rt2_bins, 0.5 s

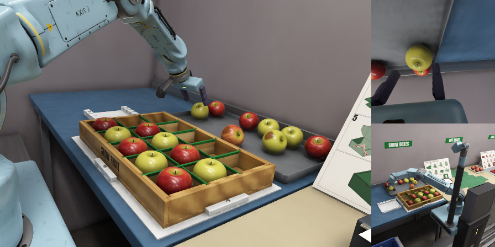R 711 423 82, 51 12 -85, -25 97 -2, 72. Base. Camera 106 -357 299, 58 75 -30, 80 -59 8

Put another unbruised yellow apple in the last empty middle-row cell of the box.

0 146 131 100 128 128 126 0 128 128 128
